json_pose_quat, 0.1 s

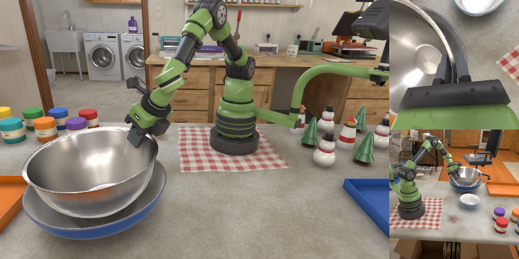R 392 -21 147, 18 -48 -86, -98 -18 -10, 15. Camera 714 469 426, -67 -62 -40, -69 73 2
{"arm": {"position": [0.392, -0.021, 0.147], "rotation": [0.128, 0.733, -0.628, 0.230], "gripper": 0.015}}

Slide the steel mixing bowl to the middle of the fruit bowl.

{"arm": {"position": [0.392, -0.025, 0.149], "rotation": [0.127, 0.739, -0.618, 0.238], "gripper": 0.000}}
